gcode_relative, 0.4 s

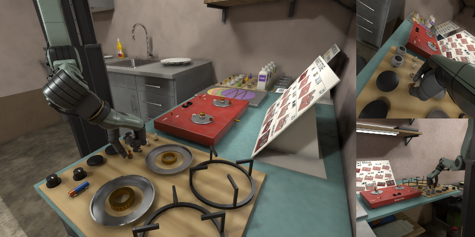R 493 220 38, 0 -1 -100, -42 91 -1, 8, tips 20 37 149, 21 76 150, 8 53 90, -14 49 80. Base. Camera 1005 258 373, -88 21 -43, 26 97 -4

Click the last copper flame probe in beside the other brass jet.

G91 G1 X0.0 Y0.0 Z0.0 A0.0 B0.0 C0.0 S1.7
M100 (thumb) 0.0 5.1 0.0
M100 (index) 0.1 -2.9 0.0
